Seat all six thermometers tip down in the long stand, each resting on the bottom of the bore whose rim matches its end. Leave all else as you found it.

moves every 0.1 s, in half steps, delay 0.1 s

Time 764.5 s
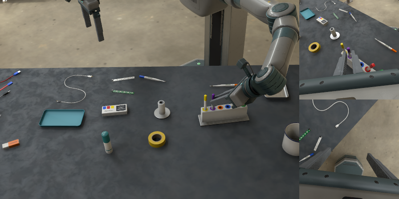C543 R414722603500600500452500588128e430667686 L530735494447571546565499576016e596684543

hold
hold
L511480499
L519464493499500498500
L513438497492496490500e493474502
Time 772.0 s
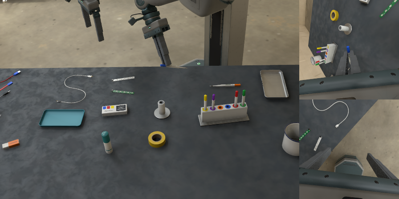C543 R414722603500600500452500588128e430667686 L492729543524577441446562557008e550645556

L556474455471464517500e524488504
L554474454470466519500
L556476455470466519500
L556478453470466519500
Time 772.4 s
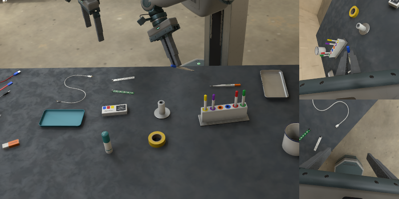C543 R414722603500600500452500588128e430667686 L501724535530569434429562533008e555643556

L556478453471466517500
L556480453471464517500
L554480454469466516500e512494503
L554482454468466518500e511488507
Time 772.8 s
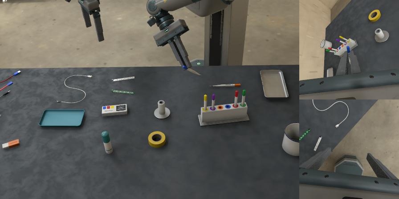C543 R414722603500600500452500588128e430667686 L512721525538559429418557503008e562644556

L554482454468466518500e512492503
L554484454470466519500e511502497
L554486454470466519500e509502498
L554490454470466519500e505504497
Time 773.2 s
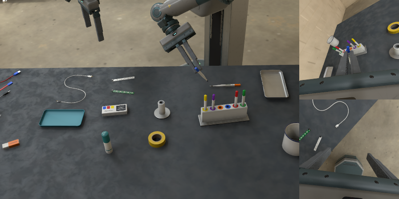C543 R414722603500600500452500588128e430667686 L521718517546551428414545477008e564643556

L551490456470466519500e500500500
L549490457470466519500e490492506
L546492459470466519500e486494505
L546494460470466519500
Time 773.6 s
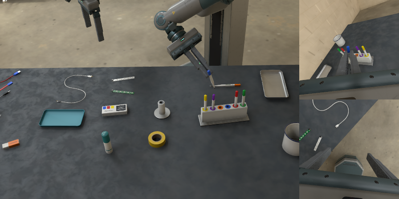C543 R414722603500600500452500588128e430667686 L530717508556544430417529452008e564642557

L546496460470466519500
L546498460471466517500
L546502459473468516500
L543504462476472514500e497516489
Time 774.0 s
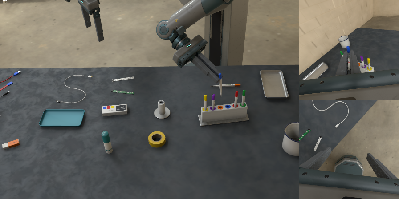C543 R414722603500600500452500588128e430667686 L538717501565539435427510432008e565645555

L532502473483482510500e495506497
hold
hold
hold
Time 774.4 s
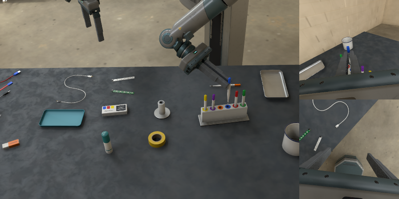C543 R414722603500600500452500588128e430667686 L543718496570537439434500425008e565645554

hold
L501510502
L501522502
L501538502
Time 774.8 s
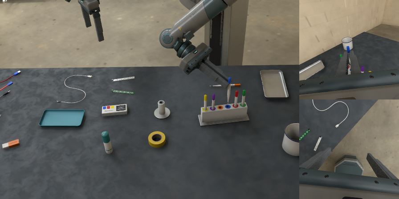C543 R414722603500600500452500588128e430667686 L543719496570537439434499425008e564646554

L499546502
L499552504
L501554504
L501548504
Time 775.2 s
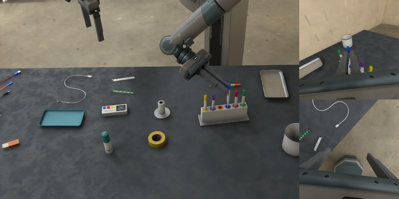C543 R414722603500600500452500588128e430667686 L543727496570537439434499425008e561651551

L503540503
L501526502
L501516502
hold
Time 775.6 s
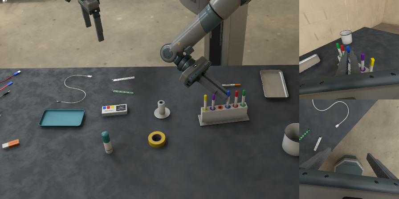C543 R414722603500600500452500588128e430667686 L543734496570537439434500425008e560653550

L501502502499500502510
L501500502499500502508
hold
hold
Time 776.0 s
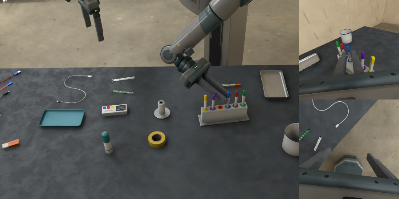C543 R414722603500600500452500588128e430667686 L543735496570537439434499425016e560654549

hold
hold
L488490513
L480486521501500502500
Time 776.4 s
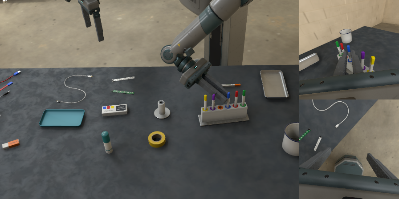C543 R414722603500600500452500588128e430667686 L542735497570537439434499425016e559654549

L473484530505496512500
L479486532510492523500
L488492530514488533500
L496496530515486537514
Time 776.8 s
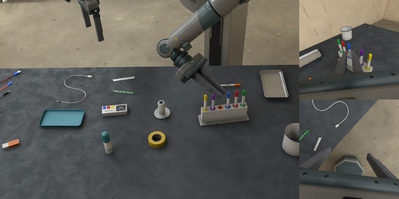C543 R414722603500600500452500588128e430667686 L538733501567548443437496422016e563652550

L501500533515486537500e561490504
L505502536516486540500e563484511
L508504539516486540500e572490511
L511506542518486542500
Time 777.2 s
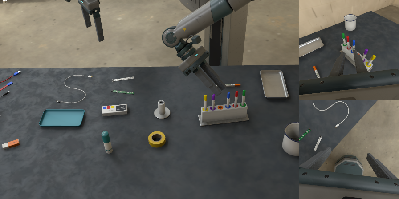C543 R414722603500600500452500588128e430667686 L539734507558567454446490417030e575650552

L515510543518486542500
L519512546518486542500
L522514547516484542500
L524516548516484540500
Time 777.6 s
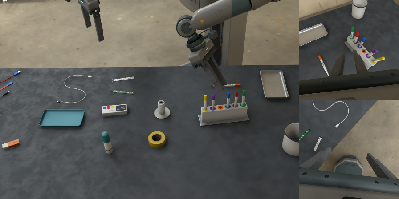C543 R414722603500600500452500588128e430667686 L541736513544583465455486412030e590655552

L523516546515486535500
L520516543514488533500e585572506
L519514538513490530500e571538519
L519514538513490528500e568506533
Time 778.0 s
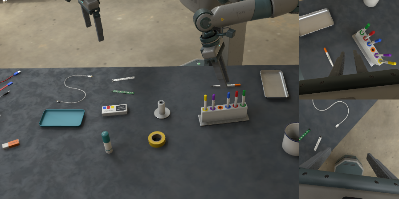C543 R414722603500600500452500588128e430667686 L545739521524594476466485407030e612670553

L521514539513490528500e565480544
L524516542515488531500e569458560
L526518542515486537500e575460570
L529522545518484540500e582474574
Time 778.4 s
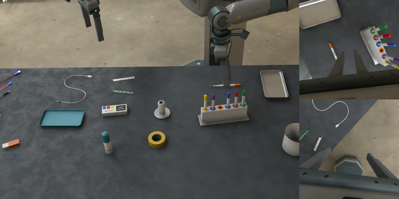C543 R414722603500600500452500588128e430667686 L548742527510598484474487404030e621667560

L527524545518486542500
L527524545518486542500
L524524542517486544500
L522526541518484542500
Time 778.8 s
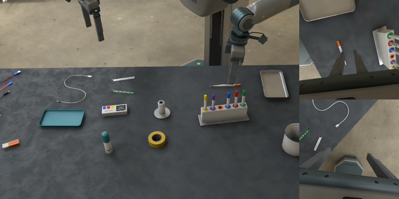C543 R414722603500600500452500588128e430667686 L553747535483598495486493401030e639663577

L519528538516486540500
L516524533514488533500
L509514521
hold
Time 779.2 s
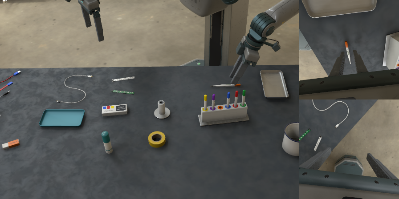C543 R414722603500600500452500588128e430667686 L556752541463593501495499400030e649668586

hold
hold
L501498502
L503506503
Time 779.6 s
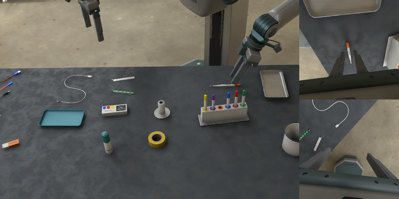C543 R414722603500600500452500588128e430667686 L556752541463593502495500400030e649668586

L503526503
L501538502
L501534504
L501518502
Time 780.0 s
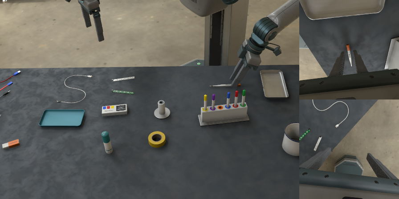C543 R414722603500600500452500588128e430667686 L556757541463593502495500400030e649668586

hold
L501500502
hold
L499498502500500500470
hold
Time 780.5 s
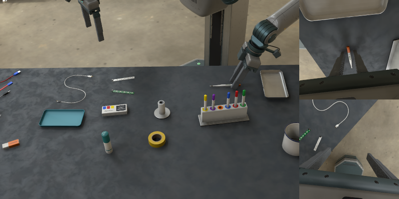C543 R414722603500600500452500588128e430667686 L556759541463593502495500400030e649669585

hold
hold
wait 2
L501478502498502499500
L501456502497504497500
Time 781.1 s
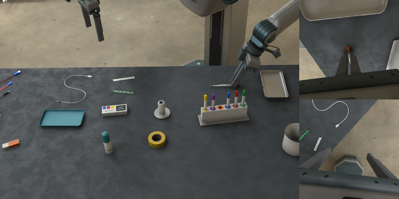C543 R414722603500600500452500588128e430667686 L556758541463593502495500400008e649669585

L498438499491510487500e490482497
L495436497483516479500e477474486
L492440492479520472500e466470474
L492444485475522469500
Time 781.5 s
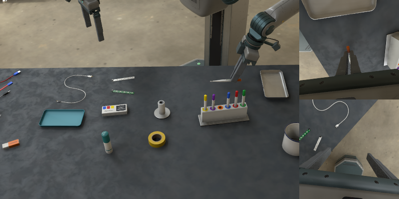C543 R414722603500600500452500588128e430667686 L556749540471596498488494401008e646664584

L491448481475522469500
L490448477475522469500
L486450474475522469500
L483450471474524466500
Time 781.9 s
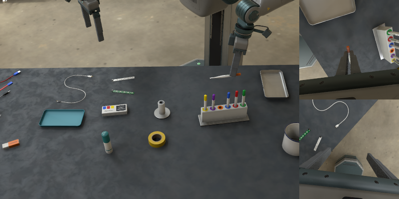C543 R414722603500600500452500588128e430667686 L554740537488598487473484405008e638658579

L482452466474524466500
L481452464474524466500
L480454459473524468500
L480456457473524468500
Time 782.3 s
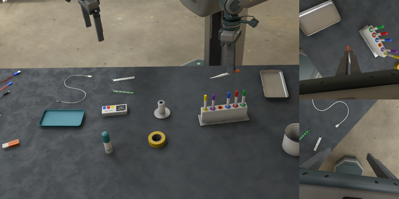C543 R414722603500600500452500588128e430667686 L551732530506596472455477413008e627653572

L481458456473524468500
L479460455473524468500
L478462453473524468500
L478464453472524466500
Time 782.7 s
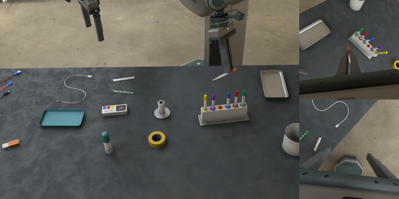C543 R414722603500600500452500588128e430667686 L548726523517589458441475423008e618647569

L478468451472524466500
L478472453473524468500
L478474453473524468500
L478476453473524468500
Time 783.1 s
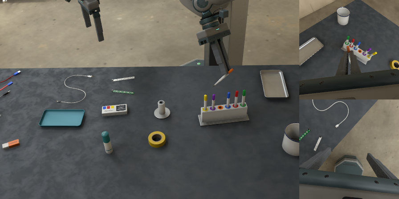C543 R414722603500600500452500588128e430667686 L543720513528575440424479438008e602639567

L479482453474524466500
L479486455474524466500
L480490457473524468500
L482494458473524468500
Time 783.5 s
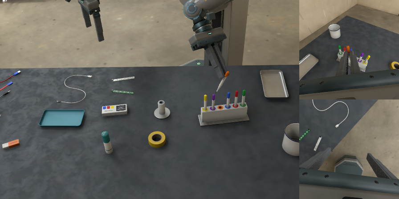C543 R414722603500600500452500588128e430667686 L540718506532560427414486451008e592636566

L484500458473524468500e448516471
L484504460475522470500e460532462
L488504474483516479500e478534467
hold
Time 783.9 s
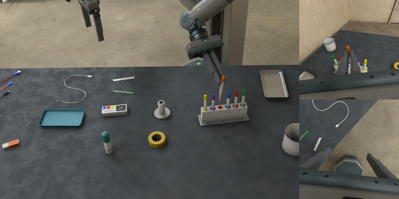C543 R414722603500600500452500588128e430667686 L536718497530540413406498466008e582638561

hold
hold
L501496502
L502500501
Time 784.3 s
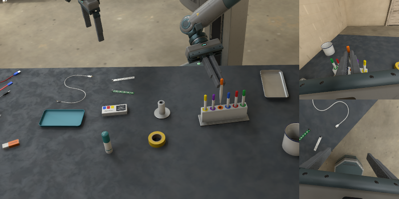C543 R414722603500600500452500588128e430667686 L536718496529537412405500468008e582639560

L502508501
L502520501
L501534502
L501546502
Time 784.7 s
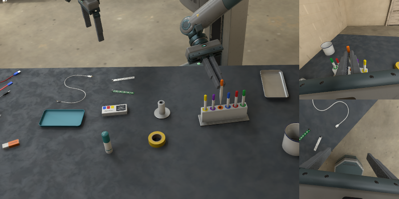C543 R414722603500600500452500588128e430667686 L536720496529537412405500468008e582640559

L501552502
L501554502e474532474
L501548502e475528479
L501538504e478524482
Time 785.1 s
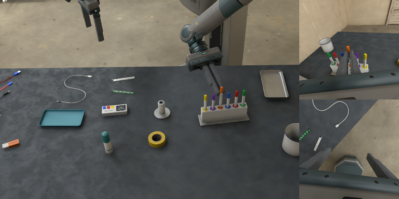C543 R414722603500600500452500588128e430667686 L536729496530537412405500468008e579645555

L501526504e485520486
L501516502e490514489
L501508502
L501502502499500502510
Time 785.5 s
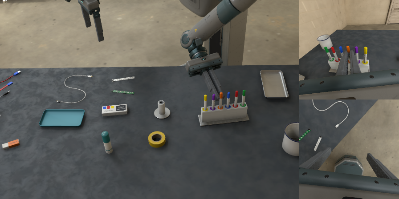C543 R414722603500600500452500588128e430667686 L536735496529537412405500468008e576649552

L501500502499500502508
hold
hold
hold
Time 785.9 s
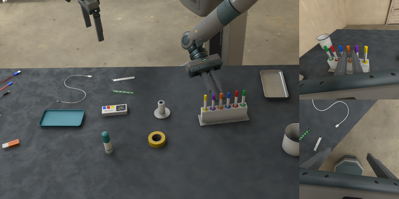C543 R414722603500600500452500588128e430667686 L536735496529537412405499468016e576649552

hold
hold
hold
L495490517
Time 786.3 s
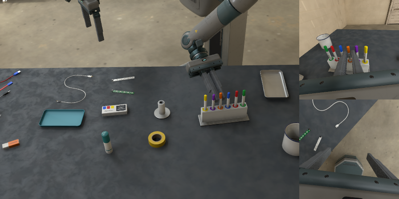C543 R414722603500600500452500588128e430667686 L536735496529537412405499468016e576649552

L490482530
L479466548
L468450551
L457428538e468454529
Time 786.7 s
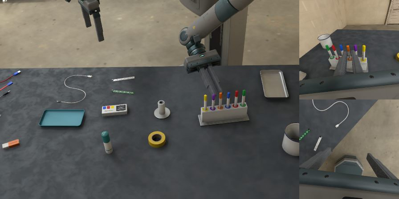C543 R414722603500600500452500588128e430667686 L534732501529537412405499468016e575648553

L450414518501500498534e470448533
L453416498e479454532
L461432490500500500500e486468523
L478456490
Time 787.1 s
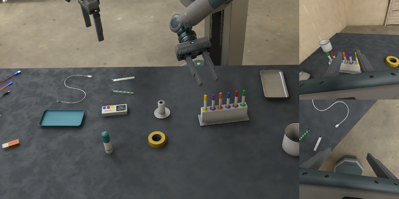C543 R414722603500600500452500588128e430667686 L525717503529537412405500468050e571638560

L491478495
hold
hold
hold
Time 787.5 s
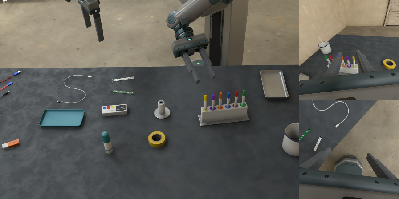C543 R414722603500600500452500588128e430667686 L523715502529537412405499468050e571637560

hold
hold
hold
hold
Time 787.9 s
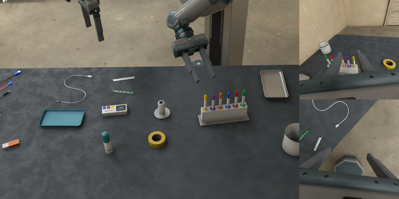C543 R414722603500600500452500588128e430667686 L523715502529537412405499468050e571637560

hold
hold
hold
hold
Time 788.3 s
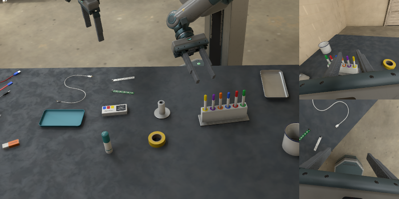C543 R414722603500600500452500588128e430667686 L523715502529537412405499468050e571637560

done
